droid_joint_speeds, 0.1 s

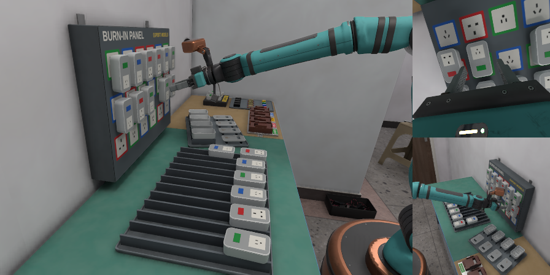R joints 39 11 97 80 14 -85, 790 -530 236, 85 -39 -36, 41 91 0, 68. Camera 927 427 437, -24 -89 -39, -97 25 4

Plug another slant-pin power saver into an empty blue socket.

[-0.03, -0.07, -0.03, -1.76, 0.27, 1.74, 0.38]
